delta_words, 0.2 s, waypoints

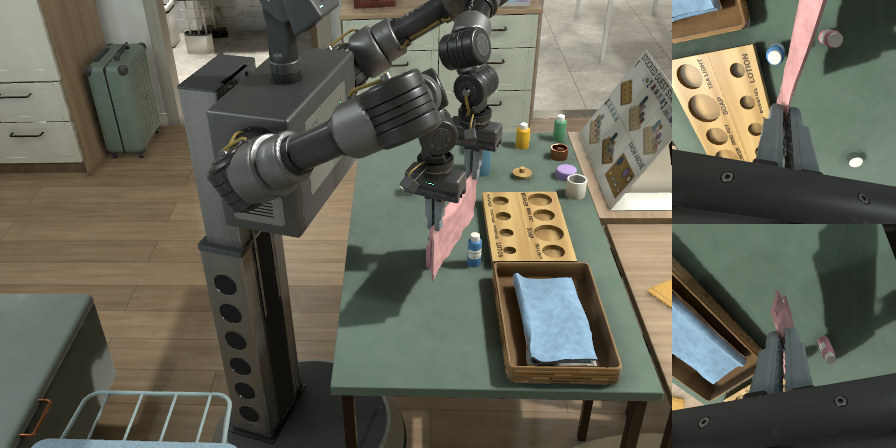R 147 849 1237, 1 100 0, -88 1 47, 5. L 251 848 1427, 0 100 0, -88 1 47, 4. Base. Camera 1081, -3 56 83, 100 6 0

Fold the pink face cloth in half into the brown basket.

R right 23 near 20 ccw 2 close 1 L right 14 down 1 near 15 ccw 2 close 3 B500500500
